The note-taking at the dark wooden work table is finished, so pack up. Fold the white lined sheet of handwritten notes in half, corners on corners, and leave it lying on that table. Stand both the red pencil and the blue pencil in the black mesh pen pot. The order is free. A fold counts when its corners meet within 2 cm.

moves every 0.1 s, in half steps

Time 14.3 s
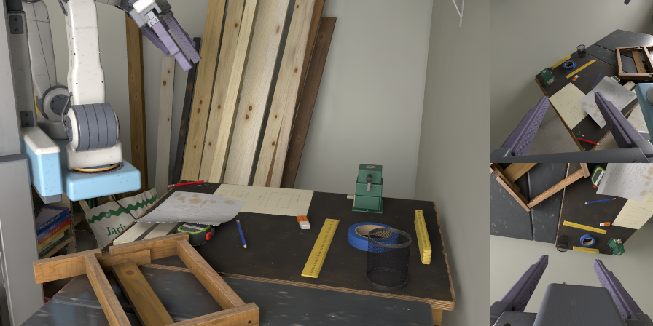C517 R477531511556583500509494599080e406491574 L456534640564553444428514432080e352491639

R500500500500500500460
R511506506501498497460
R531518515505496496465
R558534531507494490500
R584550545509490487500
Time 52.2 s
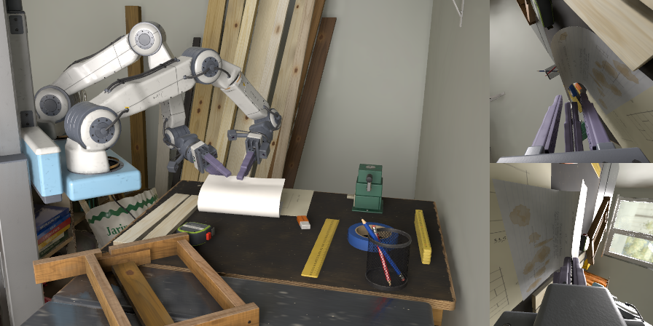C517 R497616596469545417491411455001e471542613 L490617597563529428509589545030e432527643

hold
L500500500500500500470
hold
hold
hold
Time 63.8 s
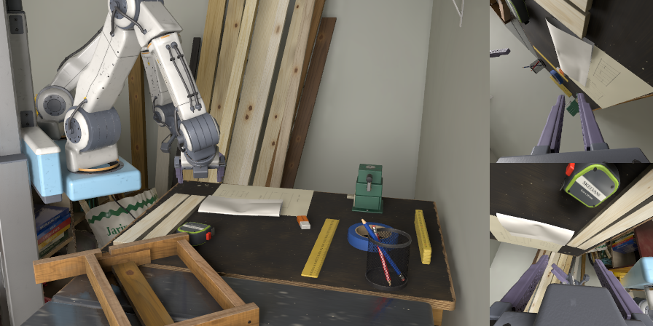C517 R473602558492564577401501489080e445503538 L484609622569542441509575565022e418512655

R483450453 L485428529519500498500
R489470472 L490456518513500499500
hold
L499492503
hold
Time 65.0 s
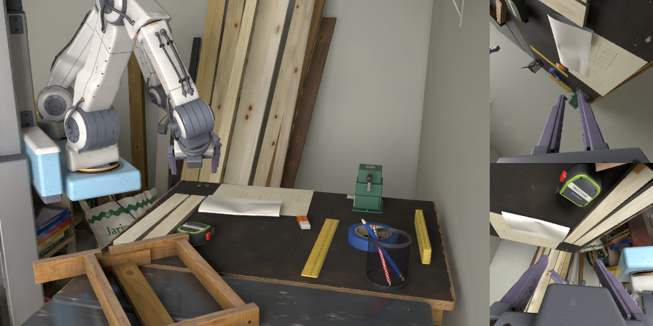C517 R471596552491564576401500488080e441501538 L482599626570547445510569572022e407503654

done
